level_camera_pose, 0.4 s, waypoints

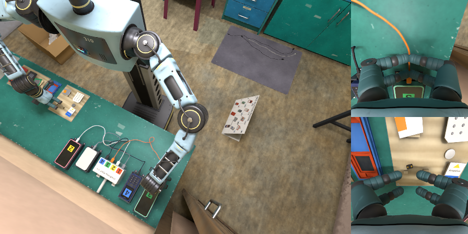R -688 942 405, 0 100 0, 89 0 -46, 23, tips 19 -20 109, 19 19 109, -19 20 109, -19 -19 109. L -84 957 11, 4 99 12, 89 1 -46, 0, tips 19 5 109, 19 -6 109, -19 -6 109, -19 5 109. Base. Camera 1774, -1 95 32, 100 1 0
R328735351500600500589500454023t500500500i500500500m500500500r500500500 L479739253504599512589501454000t500500500i500500500m500500500r500500500 B500500500

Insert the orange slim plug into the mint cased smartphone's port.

Rr500499500 L478739250504599511589502454000t500489490i500519482m500518482r500482483
